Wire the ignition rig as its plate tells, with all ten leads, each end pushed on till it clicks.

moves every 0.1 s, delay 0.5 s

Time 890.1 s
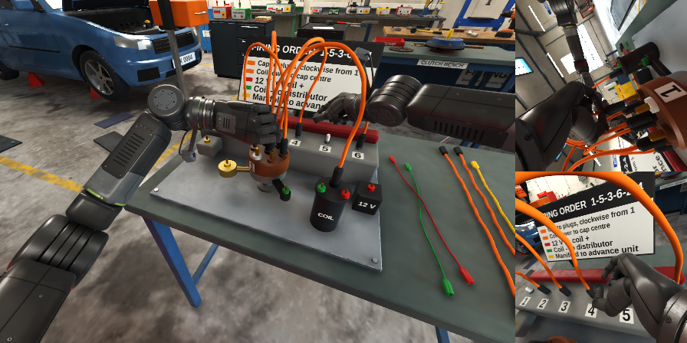C540 R541564390430562536546500589008t517530606i518564608m506543574r490540566l479539559e606529284 L512557356582520554444506583000t518464606i520446608m507454562r490457556l478458550e422580296 E500530

L499499498
L499500498498500498500
L498501497495500497500
L498503496494500496500
L498503497
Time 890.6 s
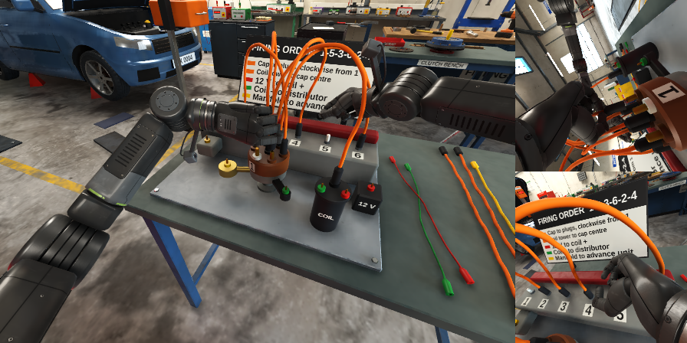C540 R543562389430562536546500589008t517530606i518564608m506543574r490540566l479539559e607528283 L512557357582520554444506583000t518464606i520446608m507454562r490457556l478458550e422580296 E500530

L499504498
L499503499
L499503499
hold
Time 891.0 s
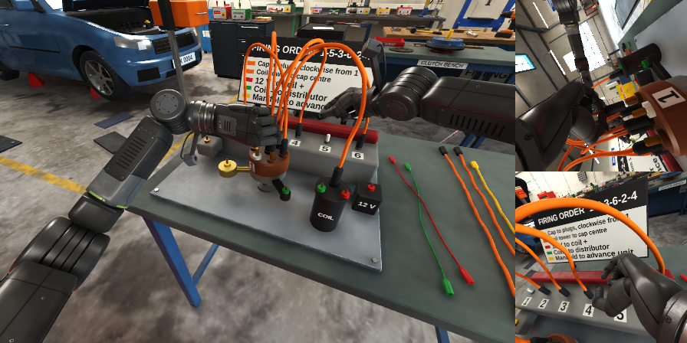C540 R543562389430562536546500589008t517530606i518564608m506543574r490540566l479539559e607528283 L512558356583520553445512582000t518464606i520446608m507454562r490457556l478458550e422582295 E500530

hold
R499499499
hold
hold
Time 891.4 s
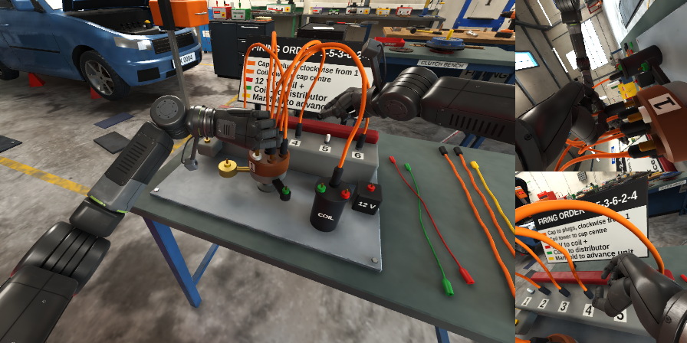C540 R543562389430562536546500589008t517530606i518564608m506543574r490540566l479539559e607529283 L512560356583520552445513582000t518464606i520446608m507454562r490457556l478458550e422584294 E500530

L499504500
L499509500
L500513500
L500515501t502484490i503516489
L500516501t502481488i503518487
L500517501t502479486i504520484
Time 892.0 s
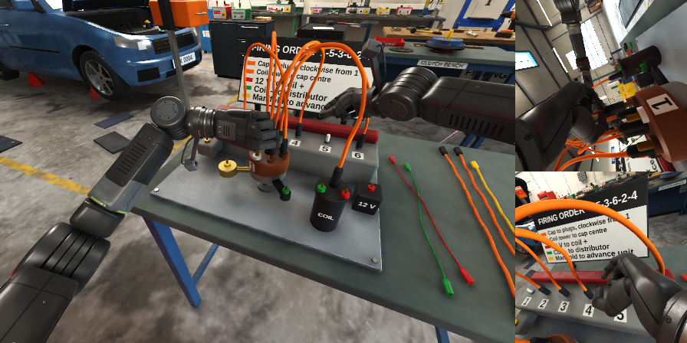C540 R543562389430562536546500589008t517530606i518564608m506543574r490540566l479539559e607529283 L511560356583520552445513582000t518464606i520446608m507454562r490457556l478458550e422584294 E500530

L500516501t503476484i505522482
L500512500t504474482i506524480
Lt504474481i506525479
hold
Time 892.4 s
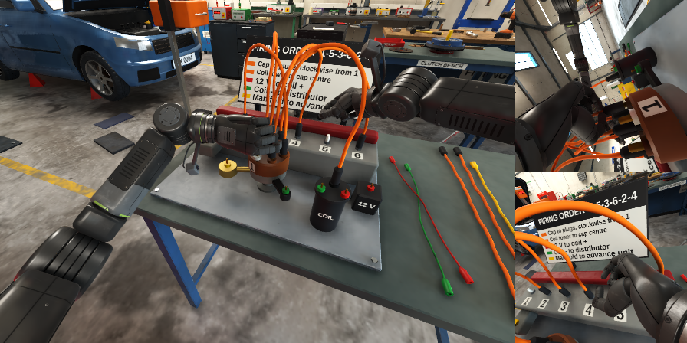C539 R543562389430562536546500589008t517530606i518564608m506543574r490540566l479539559e607529283 L511563357583519553445513582000t518463606i519446608m507454562r490457556l478458550e422586294 E500530

Lt505474481
R500499498500499499500t500501499i500498499 Lt504477483i505523482m500501501r500500501l500500501
R501498494500498498500t501504498i501496498m500500498r500500498l500500499 L500509499t503488492i503511491m500501505r500501502l501502502
R502498488499496496500t500501499i500498499m500501500r500501500l501500500 L500506499t501501500i500496498m499500507r500501505l501503505
R503498481498494495500t500499501i500501501r500500501l500500501 L500503499500500500500t501508502i499491500m499501510r500502505l501502507
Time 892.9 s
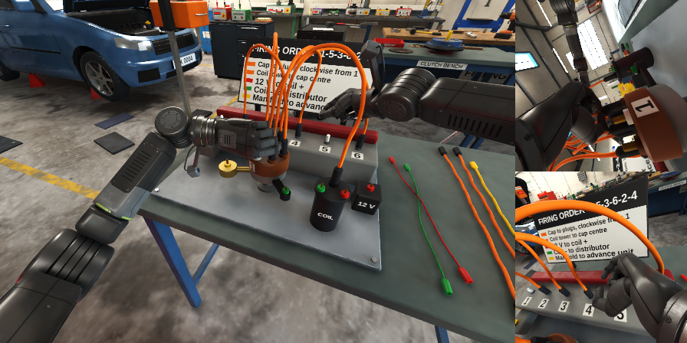C539 R543562390430562536546500589008t517530606i518564608m506543574r490540566l479539559e607529284 L511565357583519553445513582000t517462606i519446608m507454562r490457556l478458550e423587294 E500530

R504498475497493493500r500500501l500500501 L499501498t501509503i499490501r500501504l500501506
R505497469497491491500m500500501e513495485 L499496497t502509502i499492501m500501504
R505496466497490490500e513493483 L497491496501500499500t500502499i499498500m500500502r500500502
R505498466497490490500 L494488494502500500500t500499499i500501500r500500502l501500501
R504499467496490490500 L488481492503500501500i500502500r500500502
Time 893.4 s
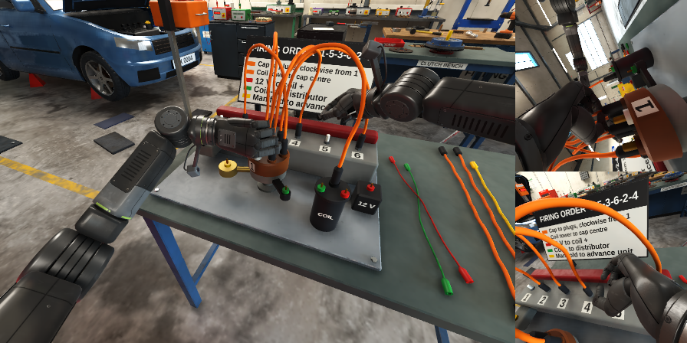C540 R543562386431565533542499591005t518533605i518562606m506543573r490540565l479539559e610528281 L511565357583520553444513582000t516463605i519443607m506455568r490458559l479461554e422587294 E500530

R504500468496490490500 L481471488504500503500i500502500r500500502e482484501
R504499468497490490500 L476462482504500505500e476477501
R504499467498490490500 L474459475502499508500r500501501e473472499
R504498466498490490500 L477464467498498512500r500501501e473468498
